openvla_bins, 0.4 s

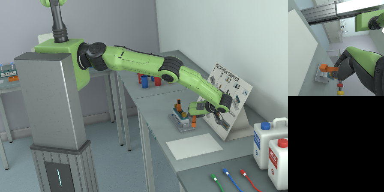R 245 97 1899, 1 32 95, -99 -10 4, 4, tips 15 34 124, 16 60 125, 6 45 62, -10 43 56. Base. Camera 979, -10 -91 -39

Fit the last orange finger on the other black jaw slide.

104 85 185 125 92 110 0 128 128 128 128 128 128 128 128 128 128 128 128 128 128 128
